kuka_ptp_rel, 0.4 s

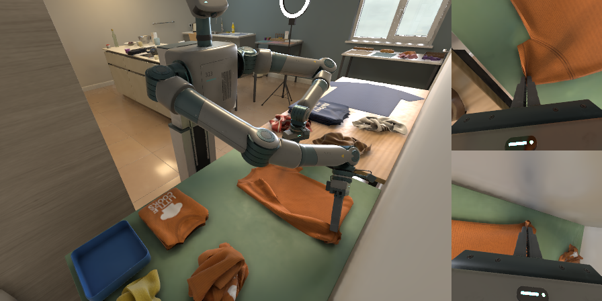R joints 71 -5 -96 53 46 -100 56, 731 -48 45, 26 -58 -77, 0 -80 60, 3. L joints 78 53 -114 132 61 -71 58, 398 255 17, 0 0 -100, -47 -88 0, 4. Torso joints 719. Base. Camera 782 -616 699, -59 57 -57, 72 70 -4

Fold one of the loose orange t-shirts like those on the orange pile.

R: PTP_REL {A1 -1.99, A2 -5.37, A3 -2.70, A4 -9.97, A5 -2.07, A6 1.25, A7 -3.27}
R: GRIP(0.3)
L: PTP_REL {A1 0.00, A2 -0.09, A3 0.01, A4 -0.01, A5 0.01, A6 -0.06, A7 0.08}
L: GRIP(6.3)
